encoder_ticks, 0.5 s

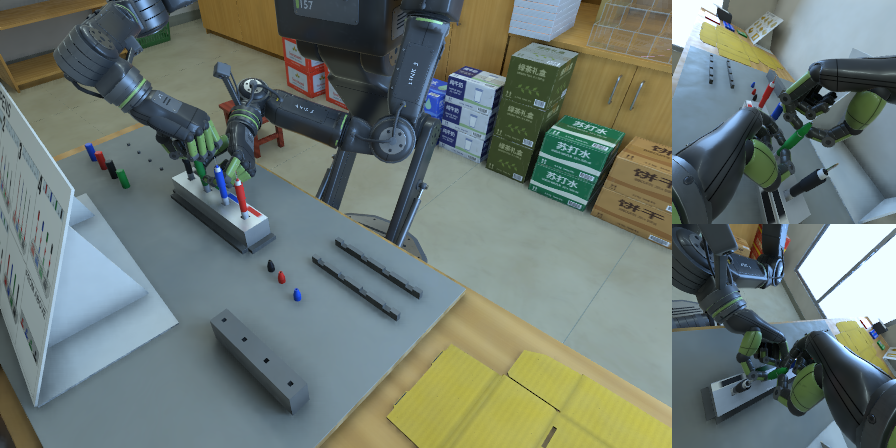R joints 80 12 -75 56 112 -88 -77, 508 0 941, -4 -1 -100, -52 86 1, 1, tips 18 33 106, 19 55 108, 7 43 72, -9 40 64, -21 39 58. L joints 28 3 -65 99 -46 -97 150, 510 -3 897, 88 -27 -39, -30 -95 0, 1, tips 19 -35 106, 19 -56 108, 6 -46 62, -10 -43 56, -22 -42 50. Torso joints 411. Base. Camera 917 565 1361, -62 -42 -66, -54 84 -3
2953,2180,1194,2687,3317,1045,1173,1,18,33,106,19,55,108,7,43,72,-9,40,64,-21,39,58,2362,2079,1313,3173,1523,942,3755,1,19,-35,106,19,-56,108,6,-46,62,-10,-43,56,-22,-42,50,411,0,0,2048

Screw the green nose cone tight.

2949,2360,1136,3057,3045,1375,1950,0,19,41,102,21,47,103,7,43,67,-9,40,60,-21,40,55,2362,2079,1314,3172,1524,942,3755,0,19,-43,103,20,-48,103,6,-45,63,-11,-43,56,-22,-42,50,411,0,0,2048
